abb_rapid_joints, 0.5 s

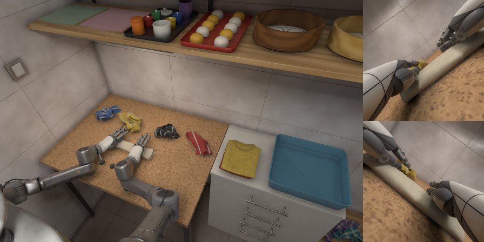R joints 54 4 -89 62 -16 -61 106, 692 159 782, 48 7 -88, 87 13 48, 38, tips 31 105 100, 29 152 108, 5 166 110, -19 156 106. L joints 15 41 -37 87 -17 -22 67, 692 311 782, 48 -7 -87, -86 13 -49, 36, tips 31 -107 98, 29 -152 108, 5 -166 110, -19 -157 105. Torso joints 749. Base. Camera 83 -433 1806, 64 33 -69, 41 -91 -5
T_ROB_R: MoveAbsJ [53.9,3.9,-88.9,62.0,-16.5,-61.1,105.9], vmax, fine, tool0;
T_ROB_R: g_MoveTo 37.6;
T_ROB_R: Set_thumb [30.6,105.2,100.4];
T_ROB_R: Set_index [28.7,152.3,108.1];
T_ROB_R: Set_middle [4.8,165.7,110.0];
T_ROB_R: Set_ring [-19.3,156.2,105.7];
T_ROB_L: MoveAbsJ [14.5,41.4,-37.3,87.4,-17.4,-22.5,67.1], vmax, fine, tool0;
T_ROB_L: g_MoveTo 36.1;
T_ROB_L: Set_thumb [31.1,-106.7,98.1];
T_ROB_L: Set_index [28.9,-152.5,108.0];
T_ROB_L: Set_middle [4.6,-165.5,110.1];
T_ROB_L: Set_ring [-18.9,-156.5,105.1];
Set_torso [748.8];
Set_base [0.0,0.0,0.0];

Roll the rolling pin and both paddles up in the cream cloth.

T_ROB_R: MoveAbsJ [54.7,2.9,-88.5,58.0,-16.1,-58.1,106.2], vmax, fine, tool0;
T_ROB_R: g_MoveTo 42.3;
T_ROB_R: Set_thumb [29.8,101.5,105.0];
T_ROB_R: Set_index [28.4,155.2,104.5];
T_ROB_R: Set_middle [4.7,165.5,109.7];
T_ROB_R: Set_ring [-19.4,156.3,105.5];
T_ROB_L: MoveAbsJ [17.1,40.8,-38.4,84.1,-15.6,-21.7,66.5], vmax, fine, tool0;
T_ROB_L: g_MoveTo 45.2;
T_ROB_L: Set_thumb [28.5,-97.8,107.9];
T_ROB_L: Set_index [29.3,-155.4,104.1];
T_ROB_L: Set_middle [4.5,-166.0,109.6];
T_ROB_L: Set_ring [-19.0,-156.6,105.0];
